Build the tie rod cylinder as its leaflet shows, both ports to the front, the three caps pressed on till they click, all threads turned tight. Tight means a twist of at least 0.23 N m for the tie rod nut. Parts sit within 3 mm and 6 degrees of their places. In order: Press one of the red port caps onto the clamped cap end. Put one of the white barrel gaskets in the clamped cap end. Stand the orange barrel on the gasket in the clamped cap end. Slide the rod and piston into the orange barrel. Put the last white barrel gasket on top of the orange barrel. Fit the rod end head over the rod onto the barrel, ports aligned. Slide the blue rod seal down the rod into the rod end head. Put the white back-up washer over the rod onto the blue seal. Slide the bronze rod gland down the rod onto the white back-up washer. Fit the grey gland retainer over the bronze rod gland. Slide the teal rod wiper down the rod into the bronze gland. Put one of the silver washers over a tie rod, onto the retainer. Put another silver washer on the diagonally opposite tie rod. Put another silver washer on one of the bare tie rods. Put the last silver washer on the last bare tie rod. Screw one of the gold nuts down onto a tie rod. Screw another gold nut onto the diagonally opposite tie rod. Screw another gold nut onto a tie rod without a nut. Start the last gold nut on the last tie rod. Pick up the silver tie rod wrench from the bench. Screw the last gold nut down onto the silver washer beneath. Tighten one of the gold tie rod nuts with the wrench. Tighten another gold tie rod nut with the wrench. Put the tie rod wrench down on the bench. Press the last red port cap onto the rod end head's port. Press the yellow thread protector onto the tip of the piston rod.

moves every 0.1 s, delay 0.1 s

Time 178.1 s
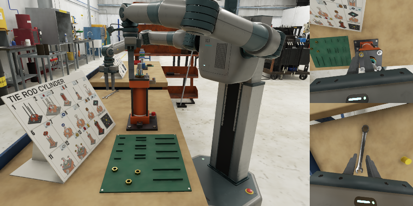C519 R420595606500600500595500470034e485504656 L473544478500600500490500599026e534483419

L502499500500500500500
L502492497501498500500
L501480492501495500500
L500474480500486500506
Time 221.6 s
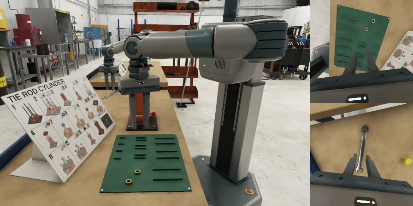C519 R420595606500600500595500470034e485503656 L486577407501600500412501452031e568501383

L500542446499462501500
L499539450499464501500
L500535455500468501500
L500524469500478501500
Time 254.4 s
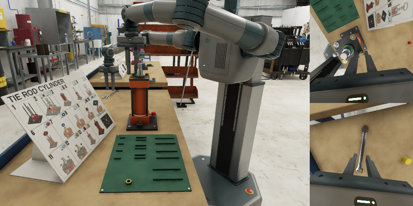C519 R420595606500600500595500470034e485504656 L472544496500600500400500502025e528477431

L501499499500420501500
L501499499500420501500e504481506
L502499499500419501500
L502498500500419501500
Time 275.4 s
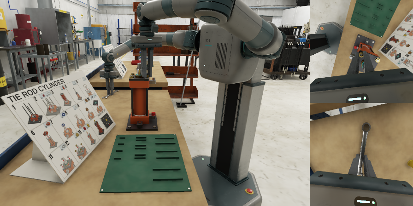C519 R419604606500600500595500470017e483505654 L491543478500600499405500468016e542475411

L500499501500579500500
L500499501500578500500
L501499501500578500500
L501499501500578500500
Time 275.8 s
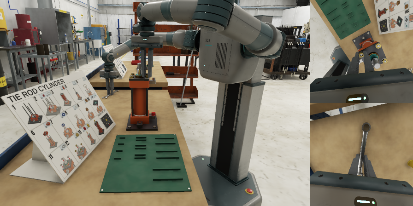C519 R419604606500600500595500470017e483505654 L490543478499600500413500550016e540481410

L501499501500578499500e495515501
L501499501500578499500
L501499501500578500500
L501499501500578500500
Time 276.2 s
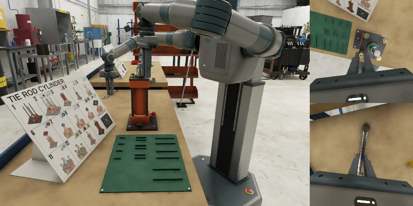C519 R419604606500600500595500470017e483505654 L490543478500600500480500598016e539486410

L501499501500565500500
L501499501500543500500
hold
hold
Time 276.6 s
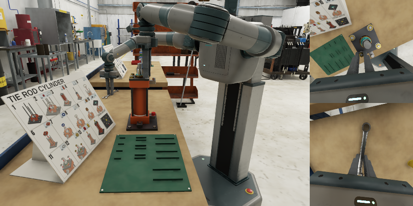C519 R419604606500600500595500470017e483505654 L490543479500600500535500594016e538489410

hold
L501499500500501500500
hold
hold
hold
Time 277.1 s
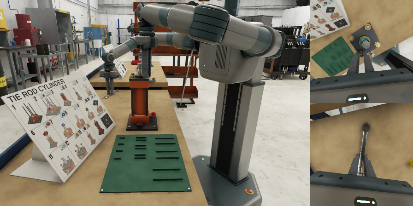C519 R419604606500600500595500470017e483505654 L490543479500600500538500593016e538489410

L501499500500476500510e504477502
L501499500500451500509
L502499500500431500500
L502499500500423500500e505478502
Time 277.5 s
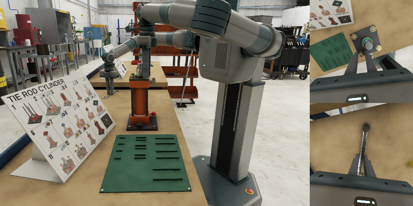C519 R419604606500600500595500470017e483505654 L490543479500600500500500600025e540483410

L502499499500421501500
L501499499500421501500
L501499499501423501500
L501499500501425500500
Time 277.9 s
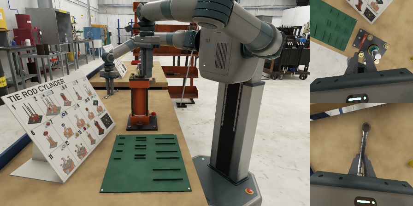C519 R419604606500600500595500470017e483505654 L490543479500600500425500566025e541477411

L501499499501426500500
L501499500501424500500
L502499500500422500500
L501499500500420501500
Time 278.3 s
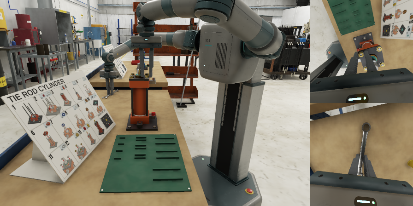C519 R419604606500600500595500470017e483505654 L490543479500600500401500490025e542472411

L501499500500420501500
L501499500500419501500
L502499500500419500500e504479508
L501499500501419500500
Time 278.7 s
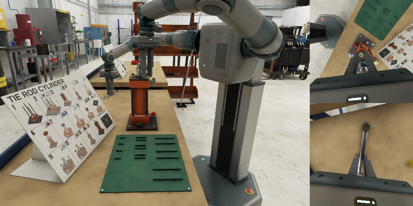C519 R419604606500600500595500470017e483505654 L490543479500600500444500417025e544466413

L501499500501420500500
L501499499500420501500e506475511
L501499499500420501500
L502498500500419501500
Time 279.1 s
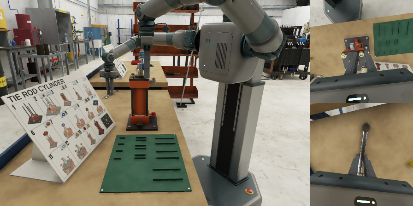C519 R419604606500600500595500470017e483505654 L490543479500600500527500404025e546459416

L501498500500419500500e506472517
L501499500500419500500
L501499499500420500500
L501499499500421500500
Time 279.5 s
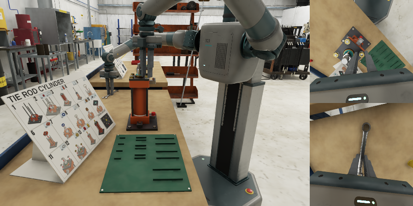C519 R419604606500600500595500470017e483505654 L490543479500600500591500459025e548450422

L501499499500437501500
L501499499500461501475
L502499500500499500500
L501499500500535500500
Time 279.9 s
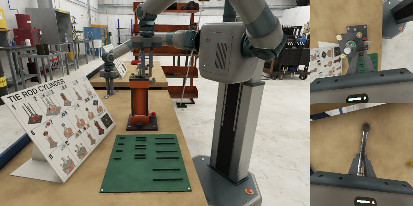C519 R419604606500600500595500470017e483505654 L491543479500600500600500509016e549444426

L501499500500561500500
L501499500500574500500
L500499500500580500500e491530482
L500499500500581500500
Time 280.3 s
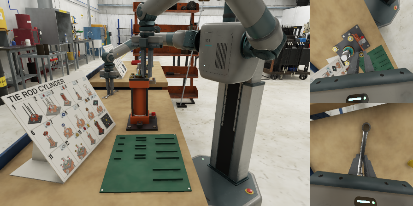C519 R419604606500600500595500470017e483505654 L491543479500600499582500442016e547452420

L500499500500582500500
L500499500500582500500
L500499500500582500500
L500499500501582500500e493526490
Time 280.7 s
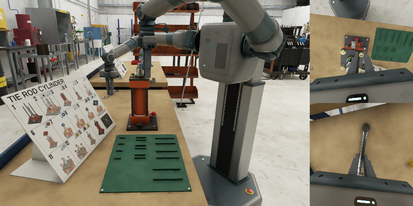C519 R419604606500600500595500470017e483505654 L491543479500600499518499402016e546459416

L500499500501582500500
L500499500500582500500
L500499500500582500500
L500499501500582500500
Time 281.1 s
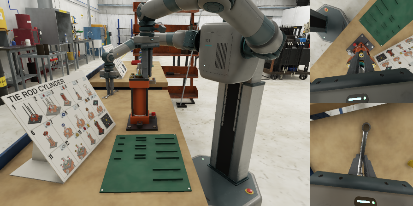C519 R419604606500600500595500470017e483505654 L491543478500600499427500431016e543468412

L500499501500582500500
L500499501500582500500e494522496
L500499501500581500500
L501499501500580500500
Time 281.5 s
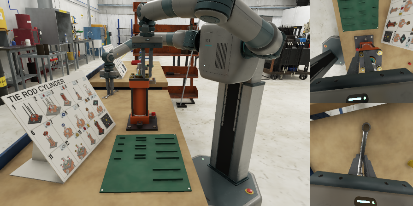C519 R419604606500600500595500470017e483505654 L490543478500600500401500512016e542475411

L501499501500579500500
L501499501500579499500e495518499
L501499501500579499500
L501499501500579500500
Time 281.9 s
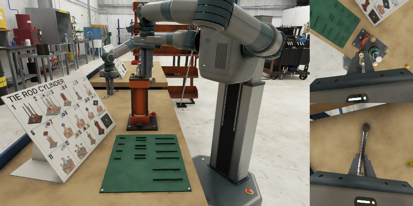C519 R419604606500600500595500470017e483505654 L490543478500600500444500583016e540481410

L501499501500578500500
L501499501500578500500e495515501
L501499501500569500500
L501499500500548500500
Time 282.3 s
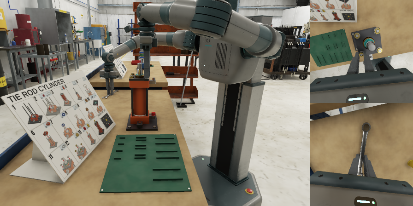C519 R419604606500600500595500470017e483505654 L490543478500600500523500597016e539486410

hold
hold
hold
hold
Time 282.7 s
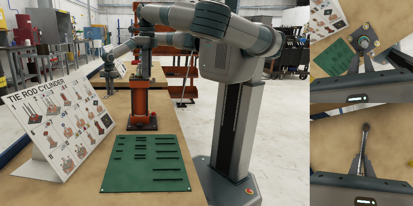C519 R419604606500600500595500470017e483505654 L490543479500600500544500590016e539487410

hold
L501499500500476500510
L501499500500452500509
L501499500500432500500
